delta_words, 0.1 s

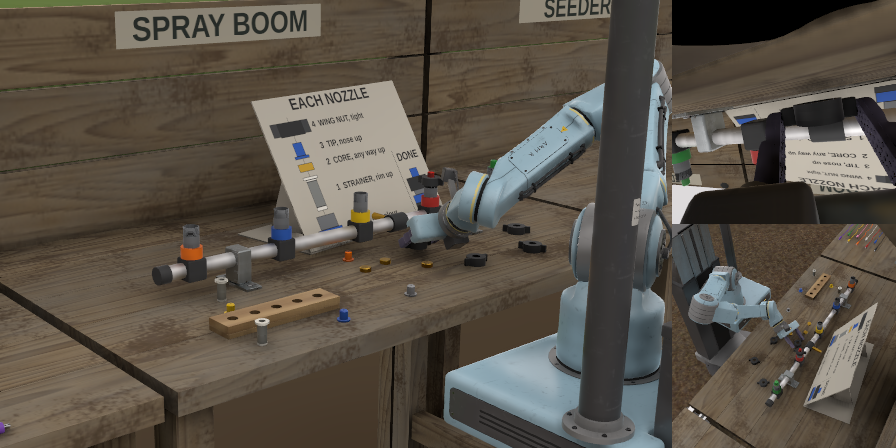R 183 527 1806, -36 57 74, -90 1 -44, 53. Base. Camera 1375, 0 27 96, 100 -1 0

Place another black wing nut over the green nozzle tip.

R right 32 up 30 near 1 cw 1 close 10 B500500500
